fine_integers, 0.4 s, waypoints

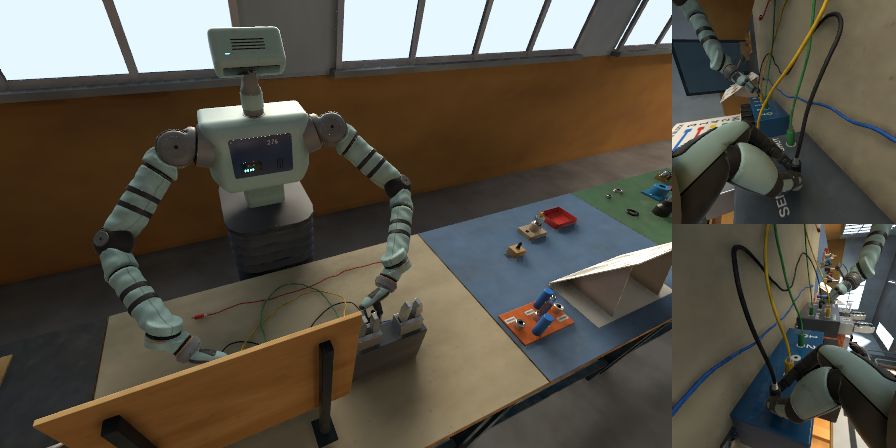R 566 -238 54, 71 1 -70, 2 100 3, 2, tips 13 30 104, 13 51 105, 5 38 53. L 562 183 77, 71 -9 -69, 9 100 -3, 1, tips 14 -30 104, 13 -49 105, 5 -38 53. Base. Camera 957 -119 863, -71 30 -64, 37 93 3
56589,-23787,5394,414,23524,284,152,1318,2999,10429,1316,5055,10462,534,3768,5295,56194,18318,7702,925,23383,-790,93,1410,-3027,10450,1343,-4945,10516,533,-3815,5332,0,0,0

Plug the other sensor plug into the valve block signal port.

56906,-23792,5403,433,23516,272,0,1366,4515,9884,1616,3541,9868,528,3792,5353,56493,18322,7665,908,23367,-778,52,1315,-4509,9887,1597,-3391,9862,527,-3772,5267,2,0,0
